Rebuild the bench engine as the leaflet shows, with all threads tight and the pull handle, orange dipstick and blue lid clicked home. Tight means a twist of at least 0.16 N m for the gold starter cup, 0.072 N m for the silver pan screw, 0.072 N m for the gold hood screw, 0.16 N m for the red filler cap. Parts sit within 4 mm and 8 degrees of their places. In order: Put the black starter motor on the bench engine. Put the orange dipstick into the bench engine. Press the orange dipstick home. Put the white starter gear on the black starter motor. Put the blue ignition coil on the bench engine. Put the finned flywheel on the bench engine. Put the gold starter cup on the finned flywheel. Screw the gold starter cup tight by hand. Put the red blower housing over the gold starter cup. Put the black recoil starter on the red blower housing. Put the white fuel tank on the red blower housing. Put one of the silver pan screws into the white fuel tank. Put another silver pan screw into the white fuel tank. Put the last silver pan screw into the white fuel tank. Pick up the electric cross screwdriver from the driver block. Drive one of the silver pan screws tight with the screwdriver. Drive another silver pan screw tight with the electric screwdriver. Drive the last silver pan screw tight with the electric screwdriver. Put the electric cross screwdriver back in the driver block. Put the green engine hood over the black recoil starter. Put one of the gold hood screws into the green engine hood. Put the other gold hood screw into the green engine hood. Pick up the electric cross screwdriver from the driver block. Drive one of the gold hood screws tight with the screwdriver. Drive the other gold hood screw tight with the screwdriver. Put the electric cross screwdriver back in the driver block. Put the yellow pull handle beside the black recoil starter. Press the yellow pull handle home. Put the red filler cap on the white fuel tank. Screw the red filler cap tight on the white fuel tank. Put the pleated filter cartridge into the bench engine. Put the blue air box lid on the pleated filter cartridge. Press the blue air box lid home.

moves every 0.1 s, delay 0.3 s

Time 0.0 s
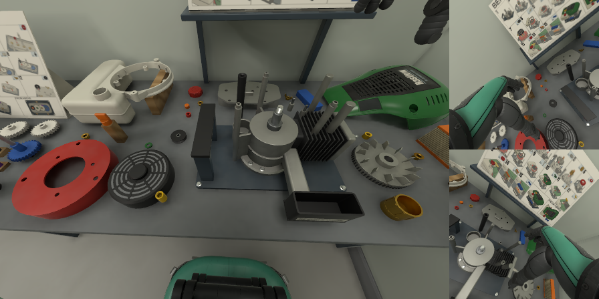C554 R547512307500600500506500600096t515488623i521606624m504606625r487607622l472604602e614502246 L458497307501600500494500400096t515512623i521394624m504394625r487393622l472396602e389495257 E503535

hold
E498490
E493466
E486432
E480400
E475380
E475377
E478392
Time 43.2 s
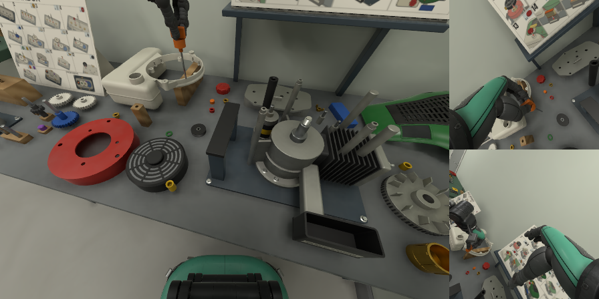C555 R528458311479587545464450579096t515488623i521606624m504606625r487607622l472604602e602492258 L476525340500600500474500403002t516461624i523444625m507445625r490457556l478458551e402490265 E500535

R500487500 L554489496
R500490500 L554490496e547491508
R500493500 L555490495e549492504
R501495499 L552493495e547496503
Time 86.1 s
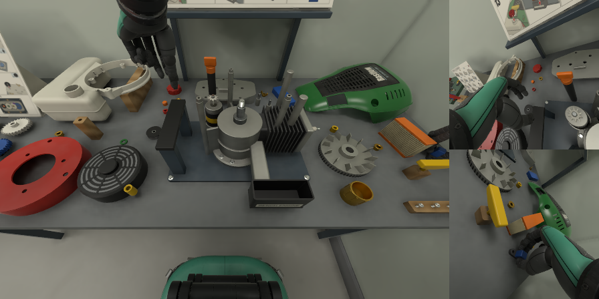C555 R648584310520597516437500578014t515530624i524559625m506560625r490540566l479539559e626539208 L469543330501600501555501417041t515481624i524425625m506425625r490460566l478461559e404497272 E500535

hold
Rr500500497e500504502
Rr500500497l500500498e499510502
Re498515502
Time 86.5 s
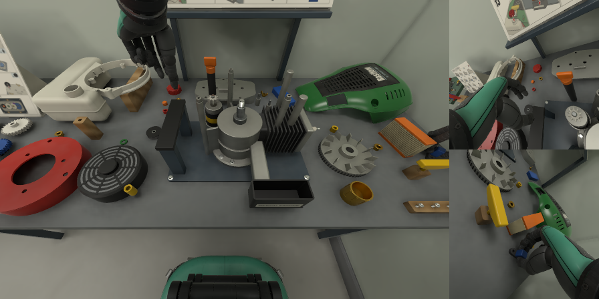C555 R648585310520597516437500578012t515532624i524559625m507560625r490540562l479539556e626539208 L469543330501600501555501417041t515481624i524425625m506425625r490460566l478461559e404497272 E500535

Rr500501497l500500498e497517502
Re497517504
R501499499e496518504
Rr500501499l500501499e496519506
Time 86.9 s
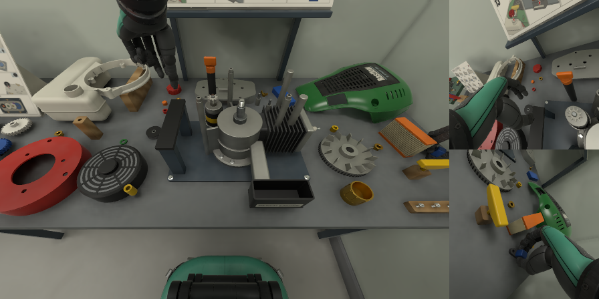C555 R648584309520597516437500578012t515532624i524559625m507560625r490540559l479540553e625543208 L469542330501600501555501417041t515481624i524425625m506425625r490460566l478461559e404497272 E500535

Re495521507
Re493523509
Rr499501499l500501499e492523511
R500499500e491522512
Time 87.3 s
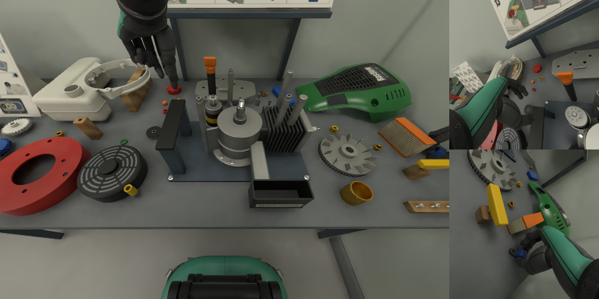C555 R649585309520597516437500578012t515532624i524559625m507560625r490541557l478541552e623550210 L469543330501600501555501417041t515481624i524425625m506425625r490460566l478461559e404497272 E500535

Re491523514
Re489523516
R500499500e488522517
Re491515514
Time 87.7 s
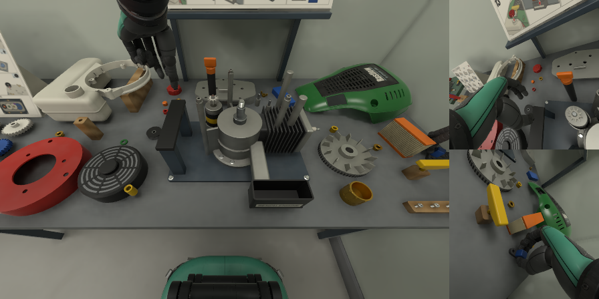C554 R648585310520597516437500578012t515532624i524559625m507560625r490542556l478542551e620560215 L469543330501600501555501417041t515481624i524425625m506425625r490460566l478461559e404498272 E500535

hold
hold
R499488499
R498477499
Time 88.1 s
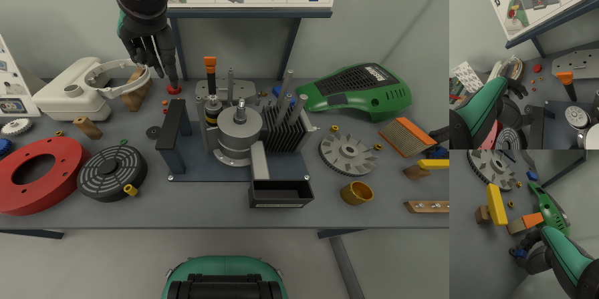C555 R648585309520597516437500577012t515532624i524559625m507560625r490542556l478542551e616569221 L469542330501600501555501417041t515481624i524425625m506425625r490460566l478461559e404497272 E500535

R492466500500497499500
R484461501500494499500
R471462502500489500500
R460468503500484500500
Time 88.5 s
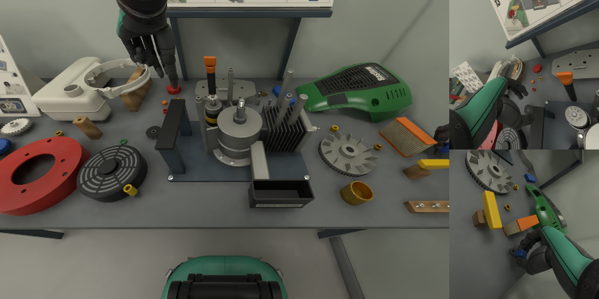C555 R648578309520597516436500577012t515532624i524559625m507560625r490542556l478542551e616567222 L469542330501600501555501417041t515481624i524425625m506425625r490460566l478461559e404497272 E500535

R454472505500482500500
R452474506500481501500
R451476506500481501500
R451478507500482501500
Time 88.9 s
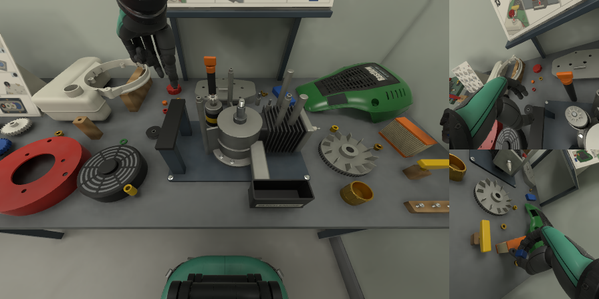C555 R634564311518596520423501564012t516532624i524559625m507560625r490542556l478542551e619562224 L469542330501600501555501417041t515481624i524425625m506425625r490460566l478461559e404497272 E500535

R450479508500482501500
R450479508500481501500
R450480508500482501500
R450482508500482501500e499483523
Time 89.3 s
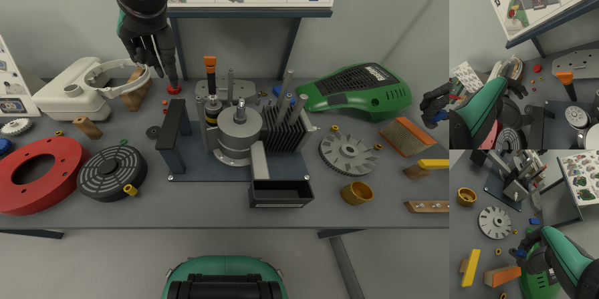C555 R614554314512596524409501542012t516532624i524559625m507560625r490542556l478542551e622555229 L469542330501600501555501417041t515481624i524425625m506425625r490460566l478461559e404497272 E500535

R449482509500482501500e491496535
R448482510500481501500
R448483510500482501500e482501543
R448484509501482501500e482494539
